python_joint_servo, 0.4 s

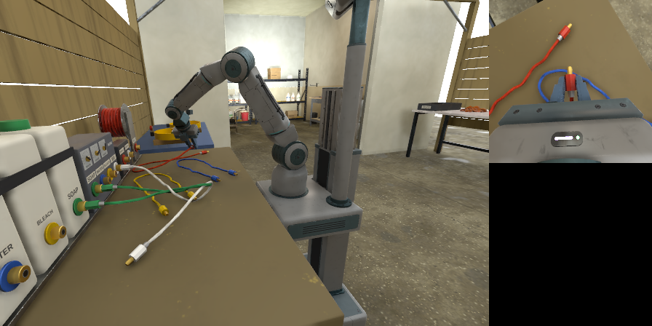R joints -9 27 -45 103 -16 55 90, 441 -312 86, -24 -46 -85, -91 41 3, 21. Torso joints 410. Base. Camera 410 800 350, -19 -93 -32, -98 21 -3
arm.servo_j([-0.153, 0.467, -0.779, 1.801, -0.274, 0.964, 1.573])
arm.gripper.move(0.021)
torso.move(0.410)
base.move(0.000, 0.000, 0.000)

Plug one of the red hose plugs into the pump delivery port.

arm.servo_j([-0.182, 0.405, -0.723, 1.848, -0.355, 0.834, 1.407])
arm.gripper.move(0.001)
